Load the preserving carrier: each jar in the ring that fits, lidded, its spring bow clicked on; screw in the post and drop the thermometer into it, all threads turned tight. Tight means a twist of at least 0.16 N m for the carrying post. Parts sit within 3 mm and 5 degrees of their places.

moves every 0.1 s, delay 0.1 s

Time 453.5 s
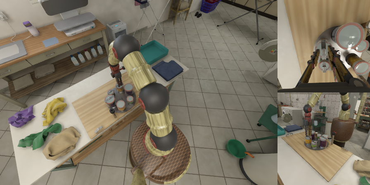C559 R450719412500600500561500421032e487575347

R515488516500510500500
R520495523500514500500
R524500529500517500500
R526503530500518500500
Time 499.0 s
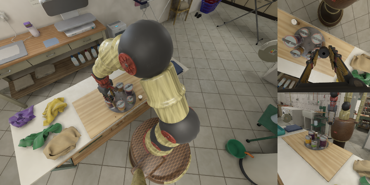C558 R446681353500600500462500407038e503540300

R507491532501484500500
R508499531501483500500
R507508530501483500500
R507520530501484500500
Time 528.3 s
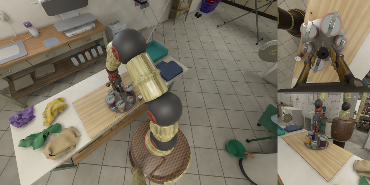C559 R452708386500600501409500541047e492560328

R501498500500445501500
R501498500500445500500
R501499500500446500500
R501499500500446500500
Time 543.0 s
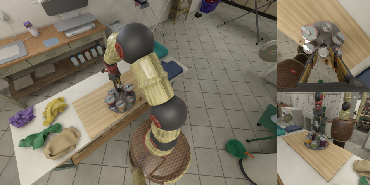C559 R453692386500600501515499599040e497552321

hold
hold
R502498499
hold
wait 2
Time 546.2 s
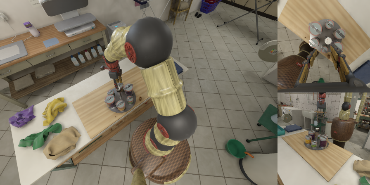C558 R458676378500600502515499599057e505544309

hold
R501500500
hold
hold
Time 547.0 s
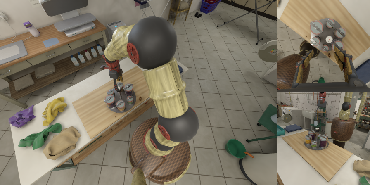C558 R459675377500600501515499599080e506543307

hold
hold
hold
hold
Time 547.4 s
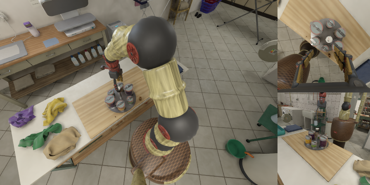C558 R459675377500600501515499599080e506543307

hold
hold
hold
hold
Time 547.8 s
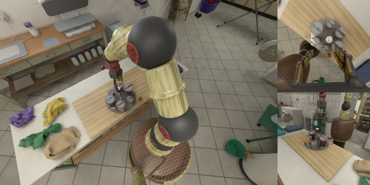C558 R459675377500600501515499599080e506543307

done
